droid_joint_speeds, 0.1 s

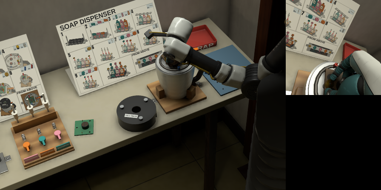R joints 20 2 101 -32 -100 63, 475 -330 1004, 10 5 -99, 30 -95 -1, 7, tips 14 31 125, 15 63 126, 6 44 72, -10 40 64, -21 39 57. Torso joints 452. Base. Camera 206 1011 2150, 19 -69 -70, -98 -20 -7

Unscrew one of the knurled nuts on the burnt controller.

[0.32, -0.05, -0.57, -0.23, -0.49, 1.07, 0.97, 0.005, 0.005, -0.011, 0.004, -0.010, -0.008, 0.000, 0.000, 0.000, 0.000, 0.000, 0.000, 0.000, 0.000, 0.000, 0.000, 0.000, 0.000, 0.00]
